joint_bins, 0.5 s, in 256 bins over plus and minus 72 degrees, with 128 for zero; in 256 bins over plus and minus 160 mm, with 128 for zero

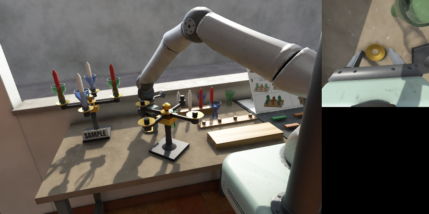R joints -32 61 2 73 -2 46 94, 574 346 14, 0 0 -100, -87 -50 0, 78. Torso joints 470. Base. Camera -282 416 488, 91 -14 -40, -18 -98 -7

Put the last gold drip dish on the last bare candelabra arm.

128 128 128 128 128 128 128 107 128 128 128 128
